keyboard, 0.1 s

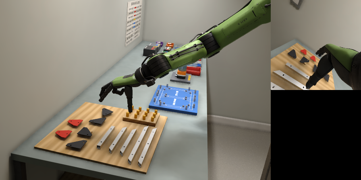R -42 436 968, -21 97 9, -95 -23 23, 96, tips 15 -12 123, 23 106 124, 6 106 125, -10 40 66. Base. Camera 592, 3 36 93, 100 -7 0

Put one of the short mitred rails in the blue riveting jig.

> d4 f9 s6 e1 l1
